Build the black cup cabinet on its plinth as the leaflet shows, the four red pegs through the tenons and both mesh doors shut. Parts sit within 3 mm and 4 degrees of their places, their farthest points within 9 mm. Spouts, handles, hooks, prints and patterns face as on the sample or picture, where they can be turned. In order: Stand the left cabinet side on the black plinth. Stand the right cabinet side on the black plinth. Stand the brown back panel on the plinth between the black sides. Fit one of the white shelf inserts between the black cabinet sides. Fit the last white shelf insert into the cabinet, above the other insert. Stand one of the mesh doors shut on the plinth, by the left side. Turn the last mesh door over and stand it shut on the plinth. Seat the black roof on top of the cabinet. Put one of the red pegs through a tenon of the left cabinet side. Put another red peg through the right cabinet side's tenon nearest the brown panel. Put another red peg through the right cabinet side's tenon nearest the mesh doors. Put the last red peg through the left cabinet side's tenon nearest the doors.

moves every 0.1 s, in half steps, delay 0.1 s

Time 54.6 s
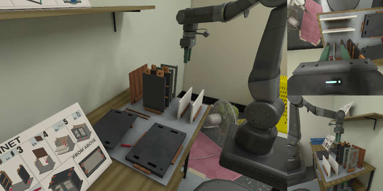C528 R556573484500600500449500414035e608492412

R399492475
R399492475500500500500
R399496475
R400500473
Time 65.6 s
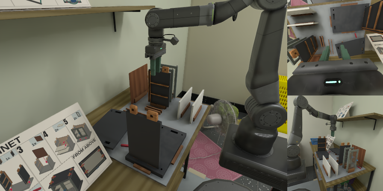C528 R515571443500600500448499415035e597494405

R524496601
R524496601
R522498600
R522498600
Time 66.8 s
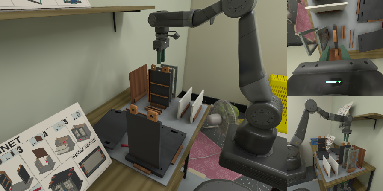C528 R525576490500600500448500415035e587500424

hold
hold
R502498496
R500498496
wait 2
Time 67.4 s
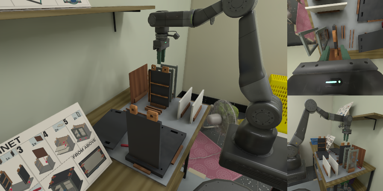C528 R525576490500600500448500415035e588500424

hold
R503516497
R503536497
R503552497
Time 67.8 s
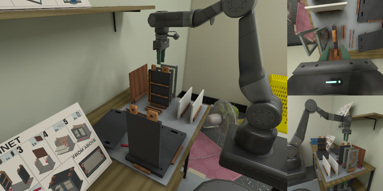C528 R525579490500600500448500415035e587500424

R503562497
R503566499
R503562499
R503552497
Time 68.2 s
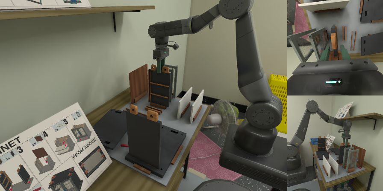C528 R525593490500600500448500415035e584502426

R503538497
R501518498
R501504498
hold
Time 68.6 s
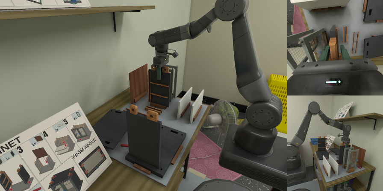C528 R525600490500600500448500415035e582503427

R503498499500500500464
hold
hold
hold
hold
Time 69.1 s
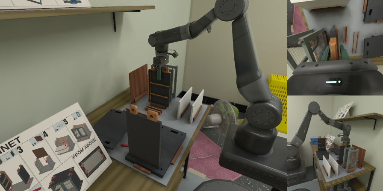C528 R526600490500600500448500415011e583503427

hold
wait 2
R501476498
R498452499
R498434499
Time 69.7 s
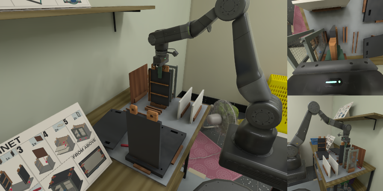C528 R525595490500600500448500415012e584502427

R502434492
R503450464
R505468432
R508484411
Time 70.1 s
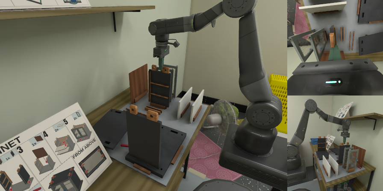C528 R526584482500600500448500415000e589498420

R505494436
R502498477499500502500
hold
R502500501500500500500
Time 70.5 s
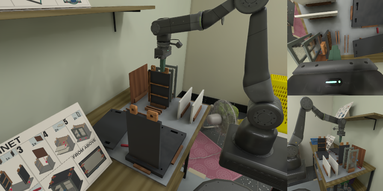C528 R526583474499600500448500415000e593496416

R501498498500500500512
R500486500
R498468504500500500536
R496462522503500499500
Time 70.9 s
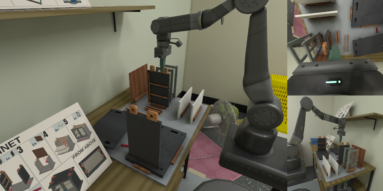C528 R526580475499600500448500415008e593496416

R494470550506500496500
R494484561504500495500
R497496554504500495500
R498500532
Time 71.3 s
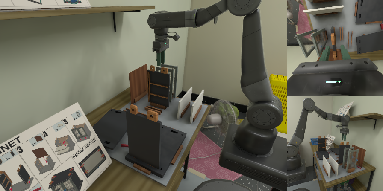C528 R524576486502600503448504415036e588499421

R501498512
hold
hold
R501502498
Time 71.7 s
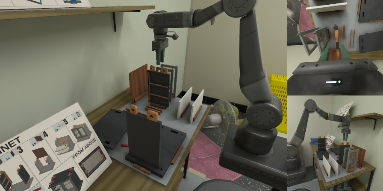C528 R524576488503600504448505415036e587499422

R500516496502500501500
R498534495503500499500
R500550496503500499500
R500562496
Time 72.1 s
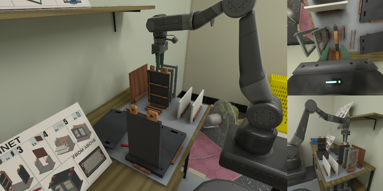C528 R524583488503600505448506415036e586500422

R502564496
R501562498
R501552498
R503538499
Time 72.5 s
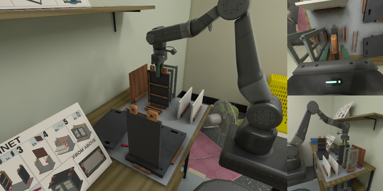C528 R523597487503600505448506415036e582502424

R503520497
hold
R501498498
R501498498502500501464
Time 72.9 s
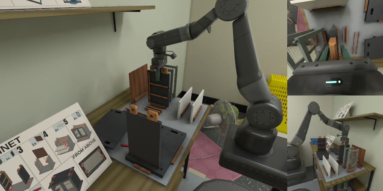C528 R524600487503600506448506415036e582502425

hold
hold
hold
R501498498
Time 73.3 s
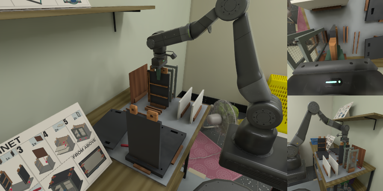C528 R524600487503600506448507415011e582502425

hold
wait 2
R501474498498500499500
R501450498
R500434496
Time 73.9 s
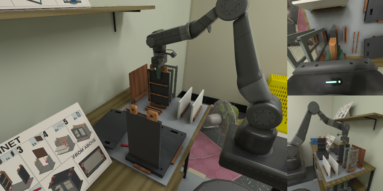C528 R523595487503600505448506415011e583501424

R501432489
R503446464499500502500
R506464434
R509482414499500502500
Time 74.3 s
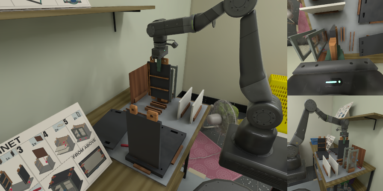C528 R524584482503600505448505415011e587499420

R511492406498500504500
R511498404
R513500405497500501500
R515500406497500501500
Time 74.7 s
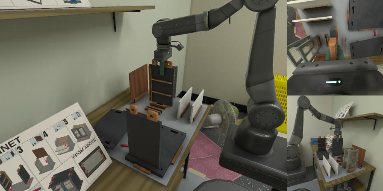C528 R526583458501600504448504415011e598494408

R518500405497500503500
R518502405
R519504407497500501500
R518512409
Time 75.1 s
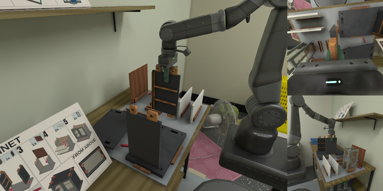C528 R530584437500600502448502415011e608491401

R516518417497500501500
R511528448
R506534478
R502522496
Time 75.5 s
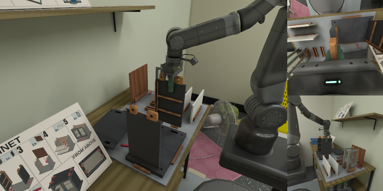C528 R532591425499600501448500415011e611491399

R500506500
R502498501
hold
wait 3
R501498503
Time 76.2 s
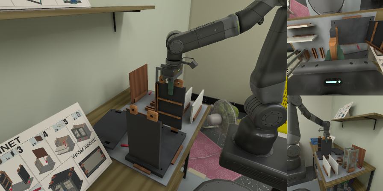C528 R532592425499600501448500415011e611491399

hold
hold
hold
R501510498
R500524496
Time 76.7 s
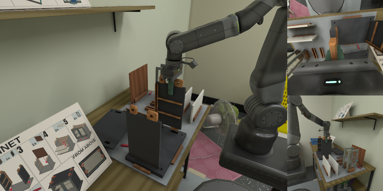C528 R532593425499600501448500415011e610491399

R500528496
R503526499
R502528501
R501530503
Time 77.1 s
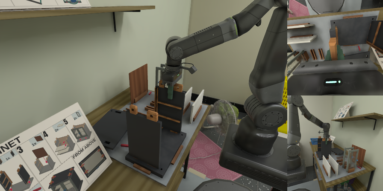C528 R532598425499600501448500415011e607491399

R502520501
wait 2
R502508501
R502502501500500500514
hold
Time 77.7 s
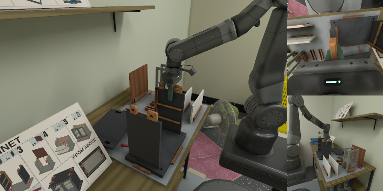C528 R532599425499600501448500414011e606491399

hold
hold
R503492499
R503462499
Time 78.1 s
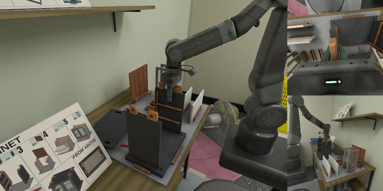C528 R532599425499600501448500414025e607491399

R502432501
R502412501
R500406504500498500504
R494428528500484500500
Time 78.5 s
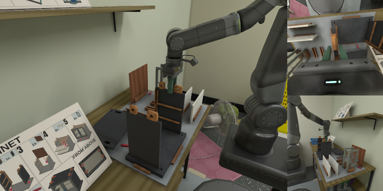C528 R532584425499600501448500414025e615490398

R487460556498470499500
R480482577498466499500
R478494587500466500500
R477504588501464498500
